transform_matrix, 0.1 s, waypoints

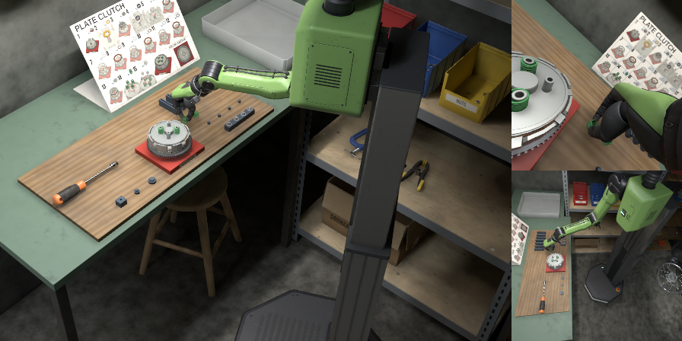R 510 -316 909, -2 -6 -100, 94 -33 0, 4, tips 15 32 124, 16 59 126, 7 45 63, -10 43 56. Base. Camera -66 1321 2317, 15 -71 -69, -97 -24 4
matrix: 0.330 0.944 -0.025 0.510 0.942 -0.331 -0.056 -0.316 -0.061 -0.005 -0.998 0.909; gripper: 0.004; thumb: 0.015 0.032 0.124; index: 0.016 0.059 0.126; middle: 0.007 0.045 0.063; ring: -0.010 0.043 0.056
base: 0.000 0.000 0.000

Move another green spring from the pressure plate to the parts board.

matrix: 0.345 0.938 -0.019 0.510 0.937 -0.346 -0.053 -0.324 -0.056 0.000 -0.998 0.900; gripper: 0.000; thumb: 0.016 0.040 0.122; index: 0.017 0.050 0.123; middle: 0.007 0.045 0.064; ring: -0.010 0.043 0.057
